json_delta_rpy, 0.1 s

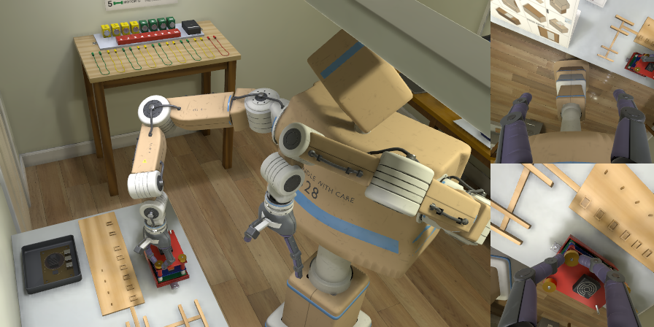R 315 -401 915, 0 0 -100, 16 -99 0, 20, tips 0 -19 146, 0 17 146. L 284 -21 1233, 0 0 -100, 0 -100 0, 126, tips 0 75 146, 0 -74 147. Base. Camera 915 409 2095, -60 -50 -62, -67 74 5

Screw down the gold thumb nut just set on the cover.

{"right": {"rotation": {"roll": 0.0, "pitch": 0.0, "yaw": -5.7}, "grip": 0.03}}
